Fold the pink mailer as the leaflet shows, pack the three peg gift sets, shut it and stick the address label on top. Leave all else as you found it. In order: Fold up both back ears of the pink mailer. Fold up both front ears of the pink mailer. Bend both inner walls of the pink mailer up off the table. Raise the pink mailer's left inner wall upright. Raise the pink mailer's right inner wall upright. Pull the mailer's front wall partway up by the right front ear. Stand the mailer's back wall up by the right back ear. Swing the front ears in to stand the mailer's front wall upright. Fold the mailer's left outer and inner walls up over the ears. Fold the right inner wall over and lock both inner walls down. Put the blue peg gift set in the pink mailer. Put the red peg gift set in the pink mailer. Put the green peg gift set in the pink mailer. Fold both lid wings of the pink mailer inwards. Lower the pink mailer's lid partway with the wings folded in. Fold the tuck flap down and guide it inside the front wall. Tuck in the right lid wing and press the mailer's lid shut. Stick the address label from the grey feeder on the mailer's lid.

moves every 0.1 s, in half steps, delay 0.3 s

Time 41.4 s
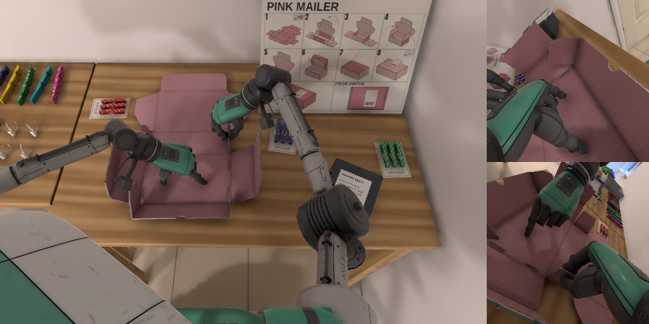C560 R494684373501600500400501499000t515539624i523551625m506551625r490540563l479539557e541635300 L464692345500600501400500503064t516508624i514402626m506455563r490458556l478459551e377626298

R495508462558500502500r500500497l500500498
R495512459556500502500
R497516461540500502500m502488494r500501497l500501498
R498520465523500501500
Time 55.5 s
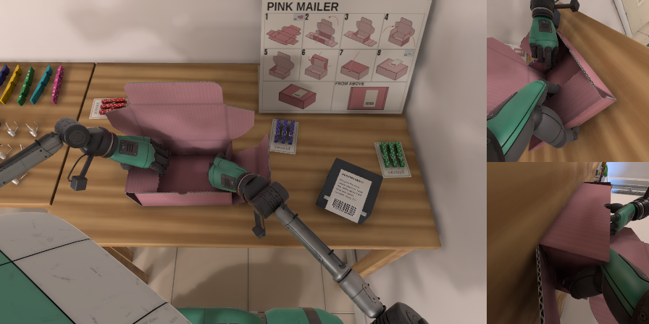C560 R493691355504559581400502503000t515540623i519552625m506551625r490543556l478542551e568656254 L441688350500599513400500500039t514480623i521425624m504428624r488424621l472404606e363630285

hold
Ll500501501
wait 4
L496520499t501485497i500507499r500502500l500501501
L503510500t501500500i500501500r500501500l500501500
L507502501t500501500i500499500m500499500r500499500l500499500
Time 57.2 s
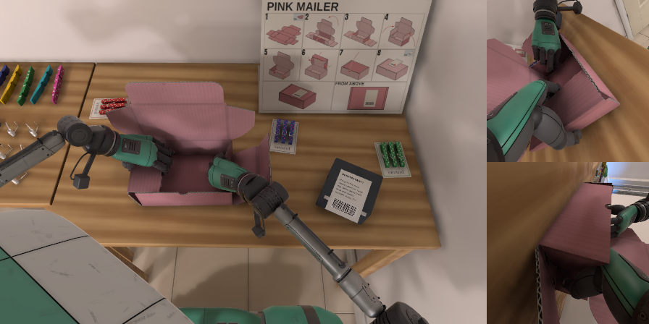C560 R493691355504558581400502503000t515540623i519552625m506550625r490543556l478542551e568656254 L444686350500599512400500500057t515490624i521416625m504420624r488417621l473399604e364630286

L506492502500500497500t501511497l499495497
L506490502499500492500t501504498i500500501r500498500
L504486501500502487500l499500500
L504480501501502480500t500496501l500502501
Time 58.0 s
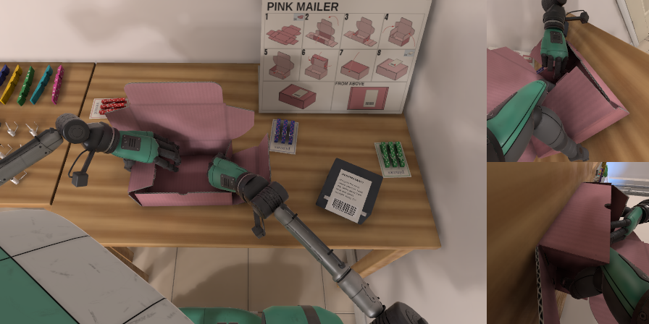C560 R493691355504558581400502503000t515540623i519552625m506550625r490543556l478542551e568656254 L447681350512598513401512501096t516515621i521400626m504398625r488398622l472395602e363631284

L492484501500506460500t500494502
L489486501500506463500l500499500
L489488501498506462500t499496501
L489492501500504460500i500498499l500499500
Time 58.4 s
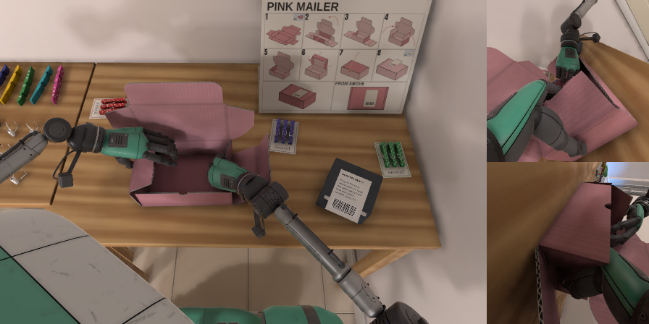C560 R493691355504558581400502503000t515540623i519552625m506550625r490543556l478542551e568656254 L447677349534593512406534504094t516508623i521400626m504398625r488398622l472396602e361634280

L489494501500504463500t498495501i500498499
L492498501499504476500i500498499
Ll500501501
Lt497492501i501497498l500502501
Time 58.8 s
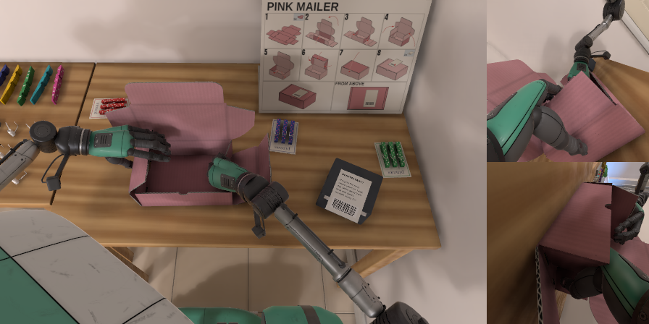C560 R493691355504558581400502503000t515540623i519552625m506550625r490543556l478542551e568656254 L446673349559580510419558507096t516510623i521400626m504398625r488398622l472396603e362640276

Li501496498l500503502
L503500503501500498500i501496498
L499496502500502487500t497493501i501496497e504506498
L497490500501504474500i501496497
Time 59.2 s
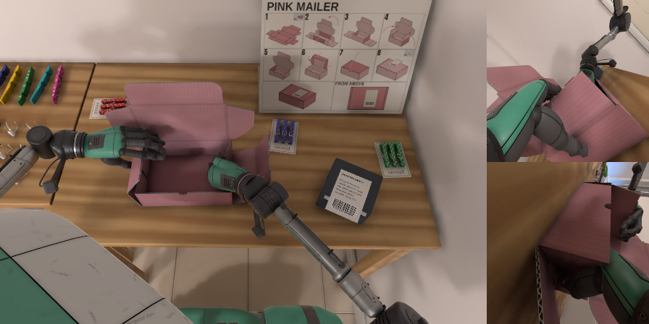C560 R493691355504558581400502503000t515540623i519552625m506550625r490543556l478542551e568656254 L445672349567574509426567508096t516511623i521400626m504398625r488398622l472397603e363643274

L496492499500506466500t497495501i501497497
L496494499502506467500i500499500e535538493
L497498500500504479500i499502502
Li499504503
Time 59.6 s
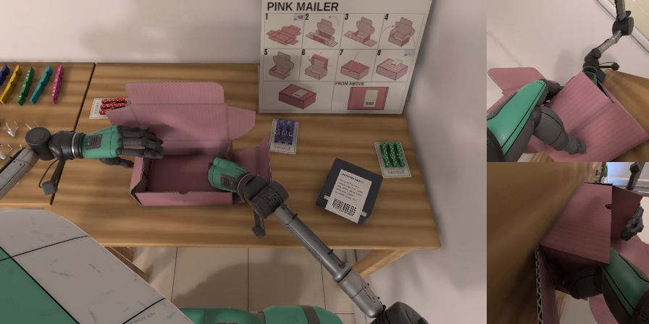C560 R493691355504558581400502503000t515540623i519552625m506550625r490543556l478542551e568656254 L444671349573568509432573508094t514507624i521397624m504398625r488398622l472399604e364644274

hold
L504502501t500496501
L503502503498500499500t501495502i500504500m500504500r500503500l500502501
L496504502499502492500t501496501i500508500m500509500r500509500l500506503e517514501
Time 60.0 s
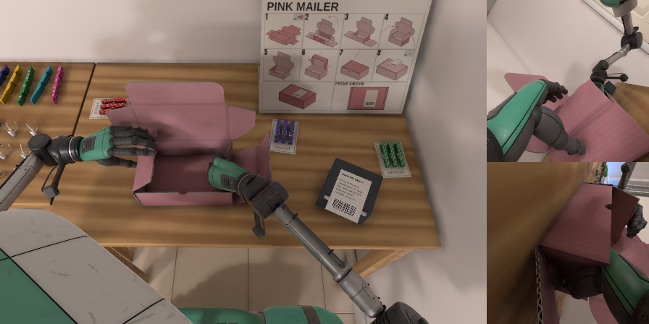C560 R493691355504558581400502503000t515540623i519552625m506550625r490543556l478542551e568656254 L443669349583555508444582510096t513508623i521396625m504398625r488398622l472399604e369649273

L490506502499504483500t501497501i500511500m500513501r500512500l500509504
L490508502500506482500t501499500i500510499m500513500r500512500l500508504e533526504
L493508502500504487500i500511499m500512500r500512500l500510503e529522503
L496510502500502494500i500510500m500505500r500505500l500509501e520516501
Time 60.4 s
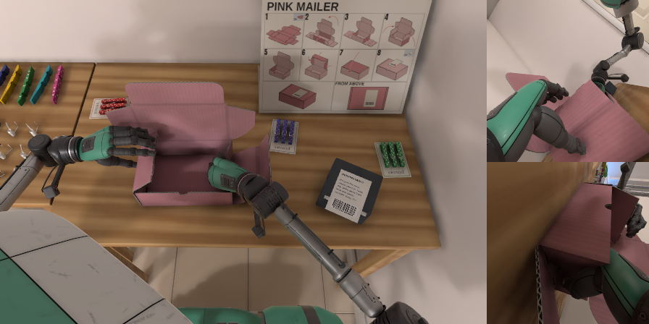C560 R493691355504558581400502503000t515540623i519552625m506550625r490543556l478542551e568656254 L442669349585552507448585510088t514507624i521404626m504404625r488404622l472402606e371651273

L497508503i500506500m500505500r500505500l500504500e513508500
L500510503499500504500t500494501i500502500m500501500r500504500l500503499
L500510503498500509500t500486502i500504500m500503500r500506500l500504499
L502510501500500513500t500490502i500502500m500501500
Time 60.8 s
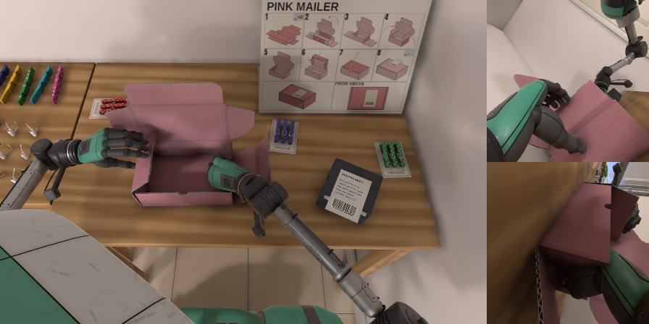C560 R493691355504558581400502503000t515540623i519552625m506550625r490543556l478542551e568656254 L440670349589545506455589511075t515507624i521417625m504416625r488416622l473416610e375654273

L503508503500498513500t500492501i500503500r500504500l500504500
L506506502500498516500t500495500m500501500
L506508502500498518500
L506508502500498521500i500502500m500502500r500501500l500501500
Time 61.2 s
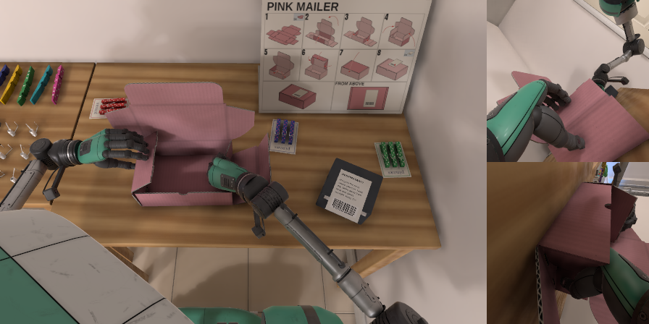C560 R493691355504558581400502503000t515540623i519552625m506550625r490543556l478542551e568656254 L440672349586550506449585511064t515499625i521421625m504419625r488421622l473420609e374653273

L506508502499496523500t500496500m500502500r500502500l500502500
L507506504499496526500i500503500m500503500r500503500l500503500
L509506502500496528500t500497500i500503500r500503500
L512504502500496531500t500497500i500504500m500503500r500503500l500503500
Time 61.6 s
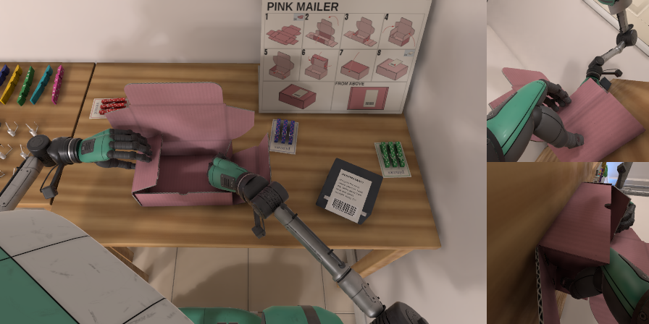C560 R493691355504558581400502503000t515540623i519552625m506550625r490543556l478542551e568656254 L441674349579561507438578510059t515495625i521421625m504420625r488423622l473421609e371651272

L513502503500496534500t500496500r500503500
L513504503502496535500i500503500m500503500l500503500
L513506503500496537500t500496500i500503500m500503500r500503500l500503500e481468516
L512508502500496537500t500496500i500504500m500503500r500503500l500503500e484466518
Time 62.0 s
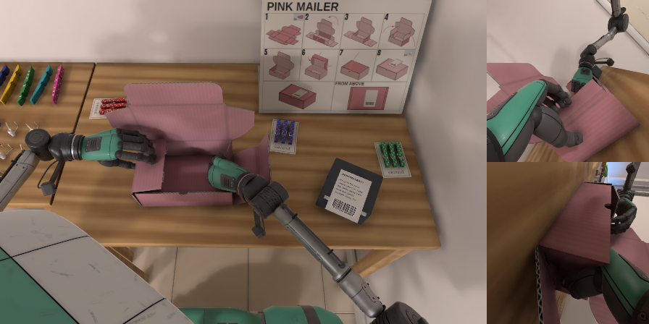C560 R493691355504558581400502503000t515540623i519552625m506550625r490543556l478542551e568656254 L442676349564576509423563508053t515493625i521425625m504423625r488427622l473425609e367647273

L512508502500496537500t500496499m500503499r500503500l500503500
L512510502500494537500t500495499i500504500m500503500r500503500l500504500
L512514502500494537500t500494499i500505500m500505500r500505500l499505500
L510518503500496537500t501493499i500506499m500505500r500505500l499505500
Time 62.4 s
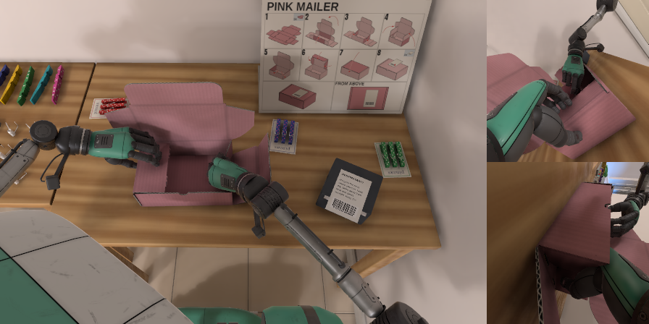C560 R493691355504558581400502503000t515540623i519552625m506550625r490543556l478542551e568656254 L444677350542590511409541506047t515489625i521428625m504427625r488430622l473428609e364641276

L509522502499496536500m500505500r500505500l500505500
L507526504498496533500t501497500i500502500
L507528504500496528500t501498500m500501500
L506520502t500499500i500499501
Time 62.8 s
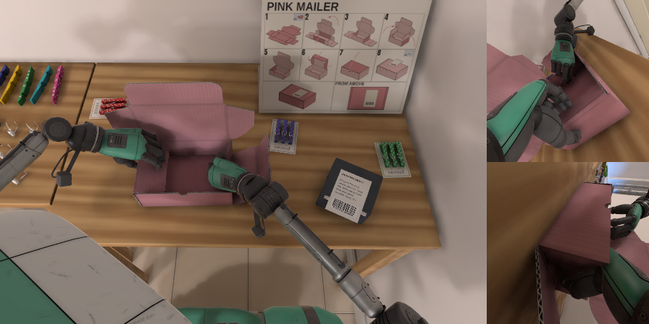C560 R493691355504558581400503503000t515540623i519552625m506550625r490543556l478542551e568656254 L444680350520597512402520503040t515487624i521432625m504431625r488435622l472433609e364638280

L503510503500500506500t500499500m500499500
Lt500499500
Lt500499500
L500504500t500496500i500501500
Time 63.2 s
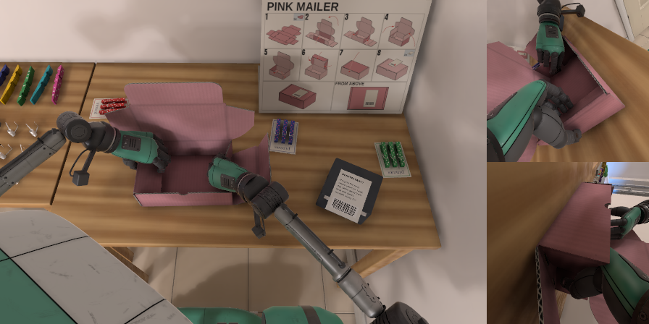C560 R493691355504559581400502503000t515540623i519552625m506551625r490543556l478542551e568656254 L445684350501599512400501500039t515487624i521433625m504434625r488438622l473436609e367636284

L495508496500498500500t501486499i500506499m500503500
L491512492t501483498i500507498m500504499
L491518492499498502500t501481497i500511497m500507498r500502500l500501500
L494520498t502482497i500512497m500507499r500505500l500505500
L497520500t503484497i500511498m500506499r500505500
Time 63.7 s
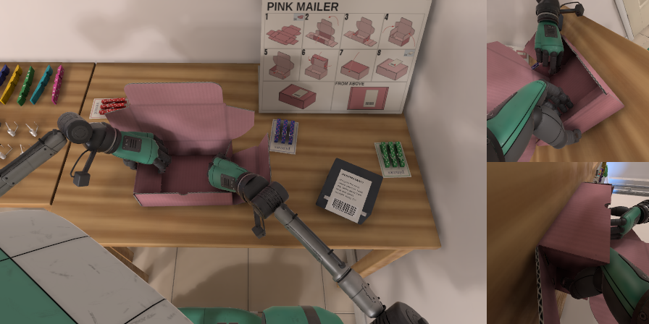C560 R493691355504559581400502503000t515540623i519552625m506551625r490543556l478542551e568656254 L444684350500599513400500500037t515486624i521433625m504433625r488438622l473436609e366636284

L496522499498500499500t503483497i500511498m500505500r500505500l500505500
L494524500t503481496i499510497m500505499r500504500l500503500
L493526499t503480495i499510497m500505499r500504500l500503500
L494524500t503480495i499510497m500505499r500504499l500503500
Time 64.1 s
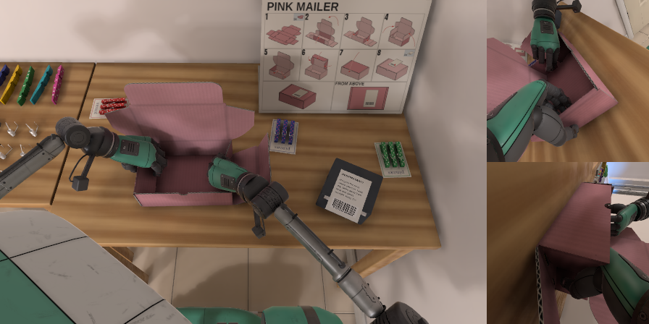C560 R493691355504558581400502503000t515540623i519552625m506551625r490543556l478542551e568656254 L442687349500599513400500499022t514478623i521440624m504440624r488441622l473440609e366637282

L494522500t503480494i500510497m500505499r500504498l500503500
Lt503480494i500511497m500505499r501505498l500503500
L497518500t504478494i500511497m500506499l500503500
L496516499t504477493i499512496m500506498l500503500
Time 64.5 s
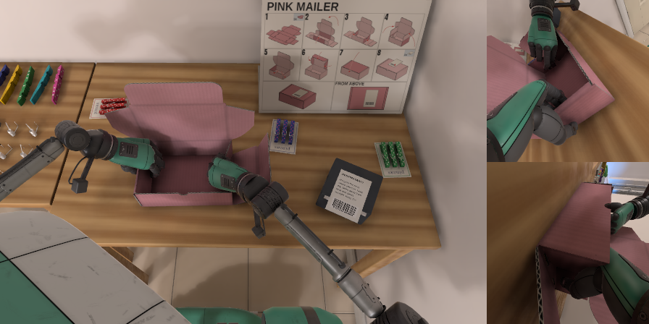C560 R493691355504558581400502503000t515540623i519552625m506551625r490543556l478542551e568656254 L441689349500599513400500499013t514472623i520445623m504444623r488445622l473444609e365637281

L494516500
Lt504477492i499513495m501506498
L496516502t504476491i499513494m501506497r500504498l500501499
hold
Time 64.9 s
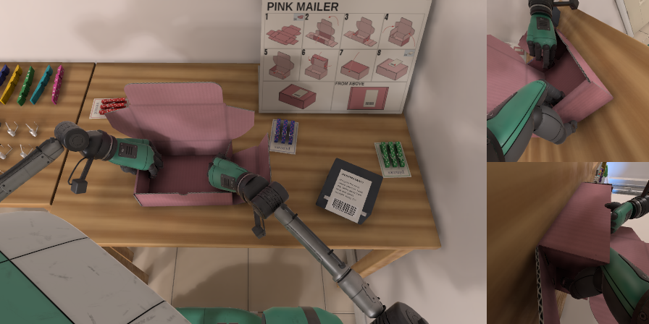C560 R493691355504558581400502503000t515540623i519552625m506551625r490543556l478542551e568656254 L441690349500599513400500499007t514469623i521448624m504447624r488447621l473447609e365638281

L497516500
hold
Lt504478493
Rt503522491i501487494m499490494
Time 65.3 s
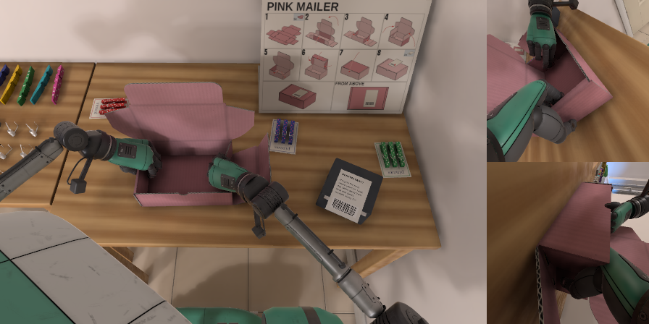C560 R493691355504559581400502503000t515540623i519552625m506551625r490543556l478542551e568656254 L440690349500599513400500499005t514468622i520449624m504448623r488448621l473448609e365638281

R502516504t501508497i501496498m500496498 L497518500499506502500
R503512503t500499500i499500500m500501500 L496520502499512502500
R503508503t500499500i498501500 L496522502499514502500
R503502503504500501500t500499500i499502500m500502500 L497524500499514502500
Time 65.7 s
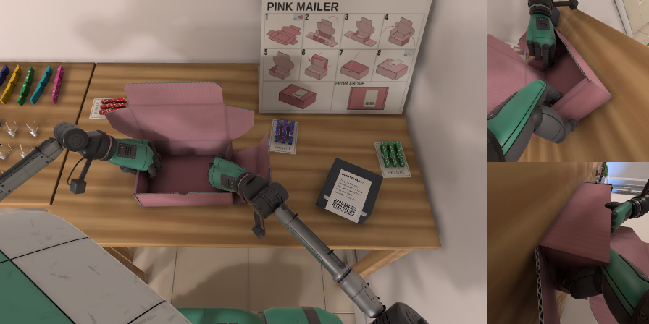C560 R493691355504558581400502503000t515539624i521552625m505550625r490543556l478542551e568656254 L440690349500599513400500499005t514468623i519449624m504448623r488448621l473448609e365638281

R503488500497498503500t500499500i499502500m500502500
R501472498485494506500t500495500i499507500m500508500r500499501l500499501
R503454497475490508500t500487500i501512500m500514501r500500503l500500503 Lt502477491m500504499r500500501
R502448494467488508500t500484500i501515500m500513499r500499504l501498505
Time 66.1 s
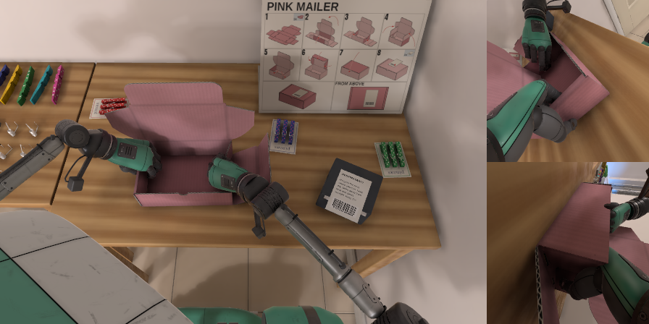C560 R493691355504559581400502503002t515537624i520554626m506553625r490543556l478542551e569656254 L440691349500599513400499509003t516467623i519449624m504449622r488450620l473448608e366638282

R501446493463488510500t500482500i502513500m500513499r500497505l500499503
R501444493463488510500t500486501i503515500m500516500r500498506l500499502 L497518500r500502499
R508442496460490510500t500492501i503511500r500500503l501499503e499480538
R517442499457490511500t500497500r500501503
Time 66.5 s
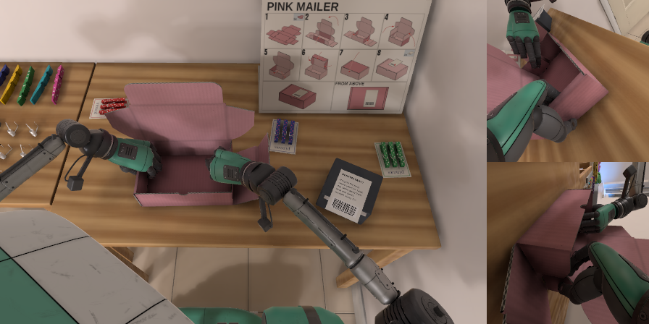C560 R493683354497570571400498498023t515526624i520565626m506564626r490543559l478541554e573649260 L440691349500599513400499509003t516467623i519448624m504449623r488450620l473448608e366638282

R545438506450490515500r500500502l501499503
R576436512445490519500
R603444514448490521500i501500500
R616460512456492521500r500499501
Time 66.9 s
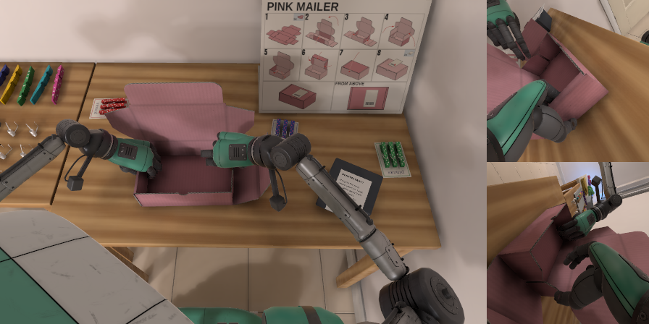C560 R494672352487586549401488493051t515513625i523580626m506580626r490541564l479539558e574644268 L440691349500599513400499509003t516467622i519448624m504449623r488450620l473448608e366638282

R624484508473496516500
R621502503488498514500
R599510497
R572510495
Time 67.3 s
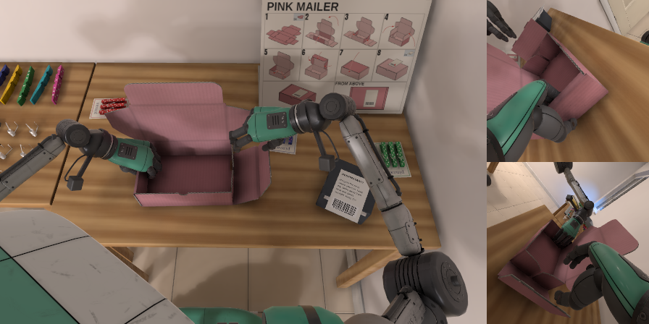C560 R512661352471594516404472494052t515514624i524580626m506580626r490540566l479539559e575638273 L440691349500599513400499509003t516467622i519448624m504449623r488450620l473448608e366638282

R538506498
hold
hold
hold
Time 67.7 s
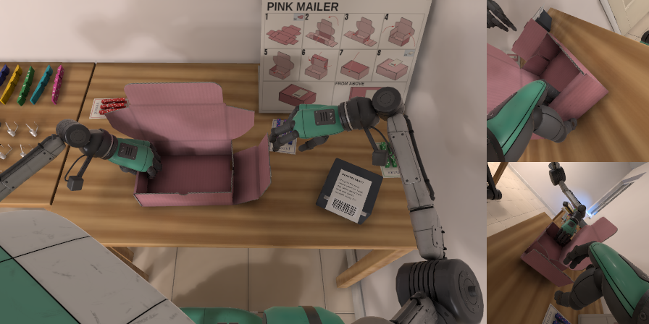C560 R533661351465593511406465495052t515514624i524580626m506580626r490540566l479539559e579636270 L440691349500599513400499509003t516467622i519448624m504449623r488450620l473448608e366638282

hold
Lt502478492m500505498r501502499
R499502502
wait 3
Rt500499500i500501500
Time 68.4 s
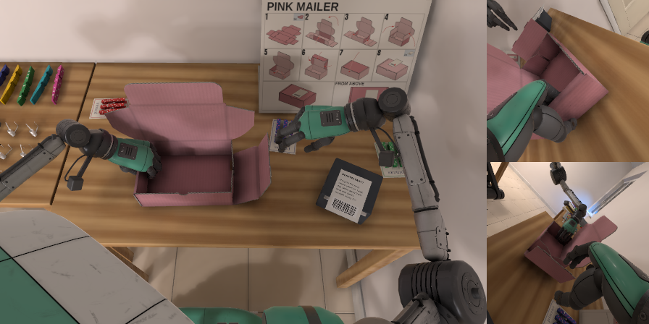C560 R534661351466593511406466495052t515514624i524580626m506580626r490540566l479539559e579636270 L440691349500599513400499509003t516467622i519448624m504449623r488450620l473448608e366638282

Rt500494501i499508501m500504500r500499505l500500501
Rt500485501i498515501m500513501r499502526l502496512 Lm501506497r500502499
Rt500480500i497522499m499521500r497529551l499510538
Rt500480498i498515498m498521499r497556550l493542548
Ri499510498m498514499r499558530l491563532
Rm499507499r500538507l494553508
Ri500503499r501517498
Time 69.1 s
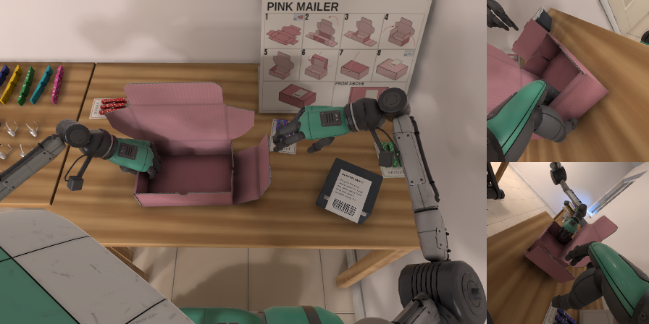C560 R534661351466593511406466495086t515497625i522599626m505596626r489550606l480538585e579636270 L440691349500599513400499509003t516467623i519448624m504449623r488450620l473448608e366638282

Rr500511498l501511495
R502512504499500504500t500505501i500491501m500494500r500498499l501486503
R505532507499498510500t500511501i500485501m500489500r500490499l500485505
R509554511500498516500t500513501i500485501m500488500l500495502
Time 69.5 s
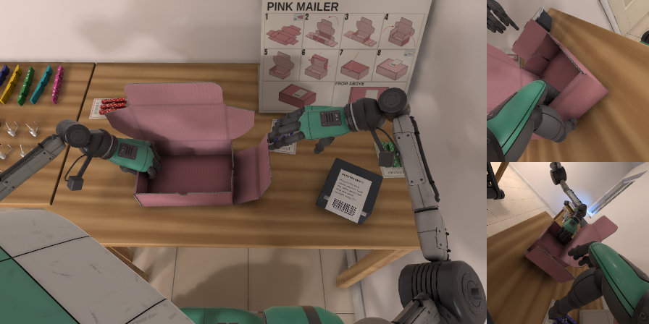C560 R534661351466593511406466495096t515488623i521605624m504606625r488600623l472597606e579636270 L440691349500599513400499509003t516467623i519448624m504449623r488450620l473448608e366638282

R512564513500498521500t500513500i500488500m500488500r500489500l500501501
R500568513499496526500t500512500i500488500m500488500r500488500l500496500
R478568510500496528500t500512500i500495500m500488500r500489500
R451554508500496531500t500506500i500495500m500495500r500495500e460532519
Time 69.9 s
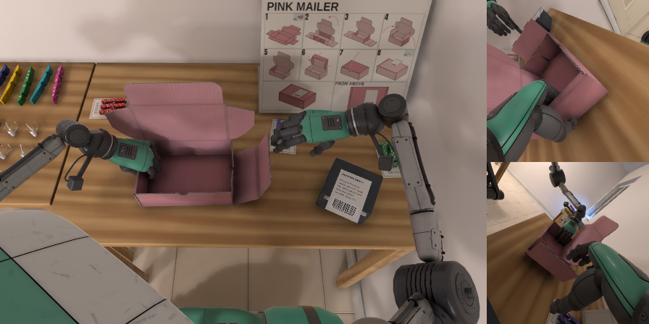C560 R535668352458590511409459494078t515500624i521590625m504595625r488593621l472589608e575640271 L440691349500599513400499509003t516467623i519448624m504449623r488450620l473448608e366638282

R431530504499496536500t500504500m500495500r500497500
R418504504499496536500t500502500i500497500m500499500
R414490503500496528500t500510500i500494500m500497500
R412484502500496518500t501517498i500490499m500495499
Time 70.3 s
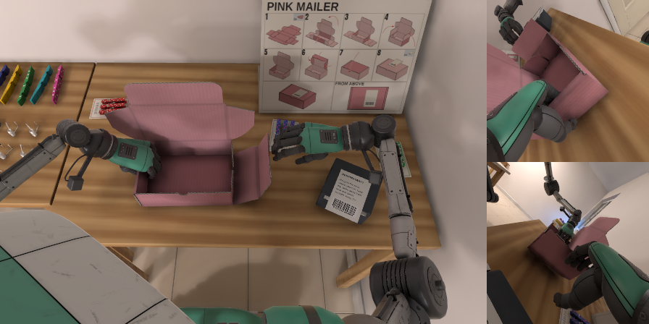C560 R528679353440579509420440492057t515511624i521582625m504584625r488583621l472583609e567646274 L440691349500599513400499509003t516467623i519448624m504449623r488450620l473448608e366638282

R412486499499498510500t500499500i500501500m500499500
R412494496499500502500t500494500i500505500
R416502491500502494500i500509501e489514488
R430506490500502484500i500506500e502506488
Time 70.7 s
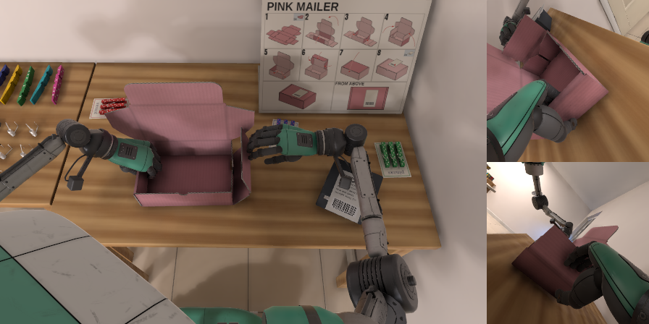C560 R512678353427568508432428490044t515519624i521576625m504580625r488581621l472583609e561651275 L440691349500599513400499509003t516467623i519448624m504449623r488450620l473448608e366638282

R454502495501504474500e516494493
R473502498500506466500
R480500502501506462500i500499500
R483504501500506460500i500498500
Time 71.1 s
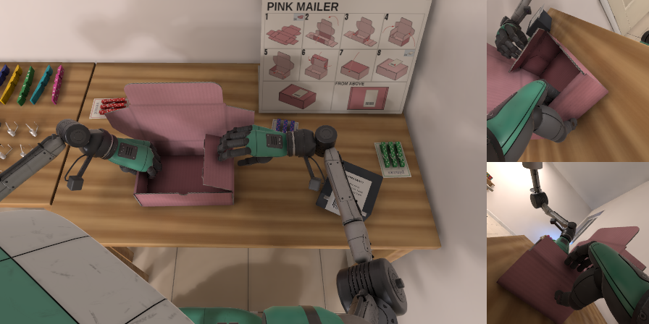C560 R495677351431572508428432490053t515514624i521582625m504581625r488581621l472583609e560654273 L440691349500599513400499509003t516467623i519448624m504449623r488450620l473448608e366638282

R485508503500506460500
R486512501500504460500t500505500m500499500r500495500l500495500 Lt502479492i501512495m501507496
R486514501500504460500t501509500i500497500m500498500
R487518502500504460500
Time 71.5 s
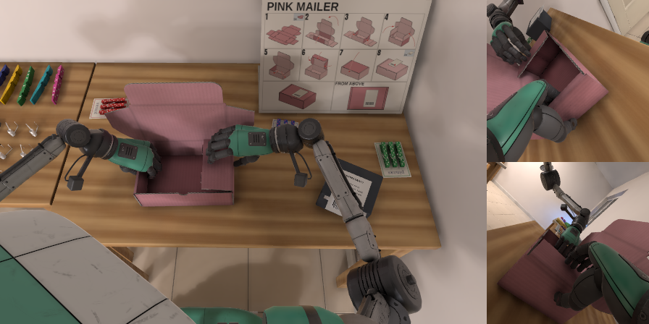C560 R492678351453588510412453494055t515511624i521582625m504581625r488581621l472583609e564649275 L440691349500599513400499509003t516467623i519448624m504449623r488450620l473448608e366638282

R487522502501506462500
R490528502501506464500t501506500
R490530502502504467500t500504500i500501500
R493526502499502476500t500503500m500501500
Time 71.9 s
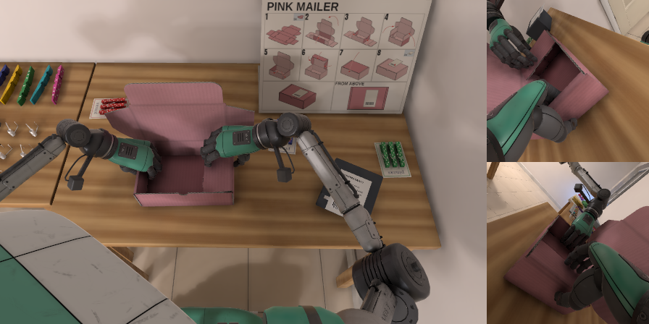C560 R491680351476596511403476496052t515513624i521580625m504579625r488577621l472578609e565646278 L440691349500599513400499509003t516467623i522448624m505449623r488450620l473448608e366638283

R495514503500502487500t500502500
Ri500501500
R499504502t500502500
Ri500501500
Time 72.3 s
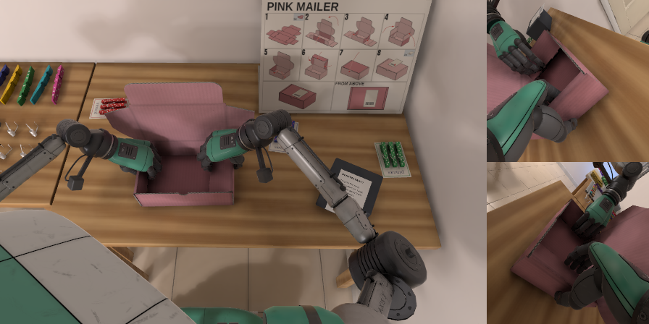C560 R491685352498599513400498499052t515513625i521580625m504579625r488576621l472578609e563644282 L440691349500599513400499509003t516467623i522448624m505449623r488450620l473448608e366638283

R500506500t500509499i500497500m500499500
R503510497t501516498i500493500m500497500
R505514494t501517498i500492500
R505516497t502518497i500491499m500495499r499498500l500498500
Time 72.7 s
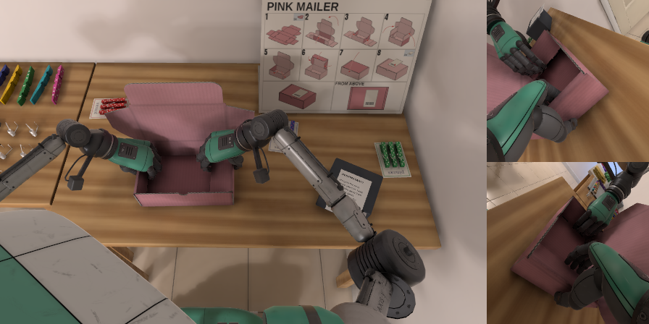C560 R491685352500599513400500499053t515512625i521581625m504580625r488576621l472578609e563644282 L440691349500599513400499509003t516467623i522448624m505449623r488450620l473448608e366638282

R503520500t503518497i500491499m500494499r499496500l500496500
R502522501t504519496i500491498m500494499r500495500l500495500
R500520500t503519497i499491499m500495500r500496500
R500518500t503520496i499493499m500495500r500496500l501496500 Li498513494m500506497r500503499
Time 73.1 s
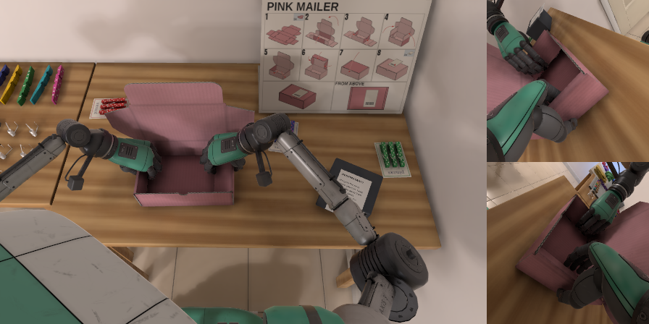C560 R493688351500599513400500499040t514520624i521575625m504576625r488575621l472577609e563644281 L440691349500599513400499509003t516467623i522448624m505449623r488450620l473448608e366638283

R500518500t503520495i500493499m500496499
R500518500t503521494i500492498m500495499r500496500l500496500
R500516500t503522494i500491498m500495499l500497500
R499514502t503522493i500491498
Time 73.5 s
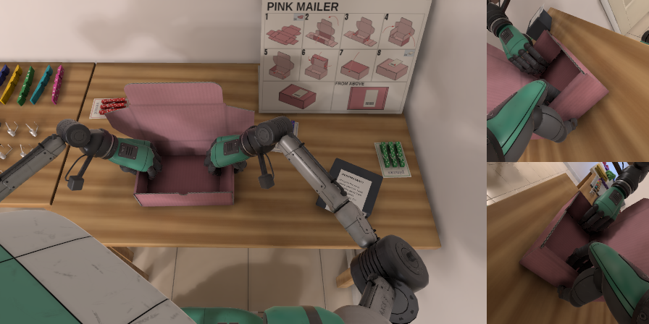C560 R494690351500599513400500499027t514526623i520568624m504569624r487569621l473571609e564645280 L440691349500599513400499509003t516467623i521448624m505449623r488451620l473448608e366638283

R499512502t503523493i500491498m500496499r500498500l500498500
R499512502i500491498m500496499
Rt503523493
R497510500i500490498m500496499
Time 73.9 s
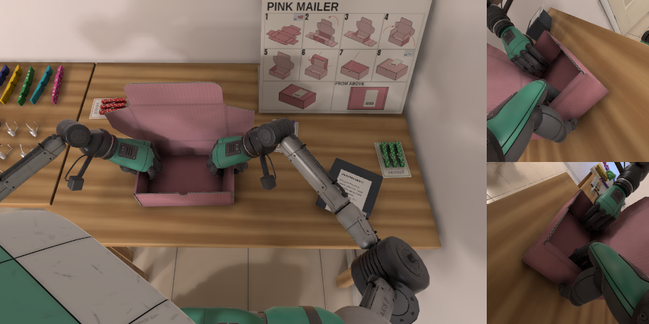C560 R495691351500599513400500499021t515530622i521565624m504566624r487567621l472569609e564645280 L440691349500599513400499509003t516467623i521448624m505449623r488451620l473448608e366638283

Rt504523492 Lt502479492r501504498
Rt504522492i499490497m500496498
hold
hold
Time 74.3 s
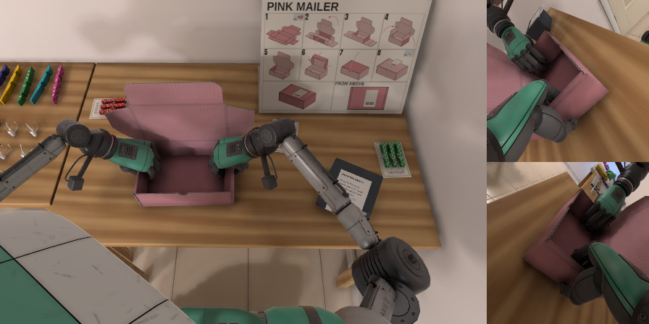C560 R495691351500599513400500499018t514532622i521564624m504565624r487565621l472568609e564645279 L440691349500599513400499509003t516467623i521448624m505449623r488451620l473448608e366638283

hold
R498510499512500502500 L496512499511498499500
R501512498524500502500 L495508496524496499500e472494471
R503512497534498503500 L493508496534494497500
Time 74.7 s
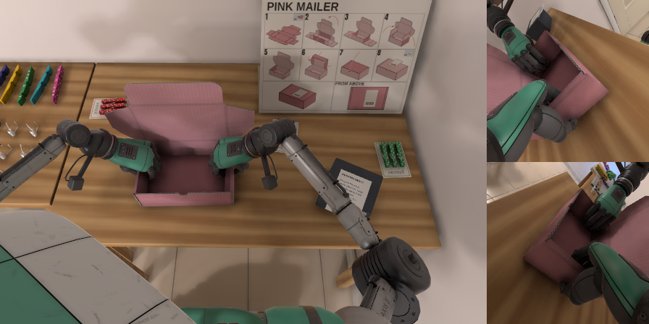C560 R496692351500599513400500499017t514532622i520564624m504564623r487565621l472568609e564645279 L440691349500599513400499509003t516467623i521448624m505449623r488451620l473448608e366638283

R500510497536498504500t504521492i500487496m500493498r500496500l500496500 L493508496537494497500
R501510496537500503500t504520493m500492498 L493508496538494495500
R503508497537500503500i500486496 L491508498538494495500
R503508497537500503500m501493498r500498500l500498500 L491508498538494495500
